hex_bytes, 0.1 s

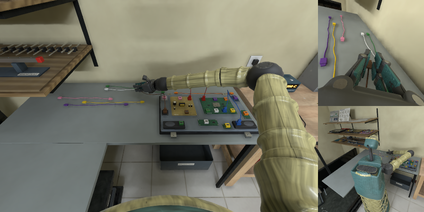R -151 564 815, -78 42 47, 51 0 86, 15. Base. Head -12 42. Camera 1492, 0 67 74, 100 0 0

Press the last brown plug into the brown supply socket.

8487F976D6C87FB892FFF800800800800800
